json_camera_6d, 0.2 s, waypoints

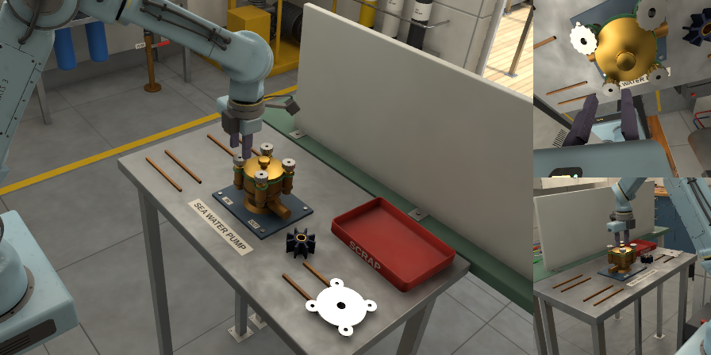R -42 -51 1021, -4 80 60, 54 53 -66, 35. Base. Camera 717, 4 -80 -60
{"arm": {"position": [-0.042, -0.051, 1.021], "rotation": [0.841, -0.297, 0.451, 0.539, 0.527, -0.657], "gripper": 0.035}, "base": [0.000, 0.000, 0.000]}

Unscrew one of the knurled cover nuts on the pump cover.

{"arm": {"position": [-0.044, -0.038, 1.031], "rotation": [0.841, -0.298, 0.451, 0.539, 0.527, -0.657], "gripper": 0.030}, "base": [0.000, 0.000, 0.000]}
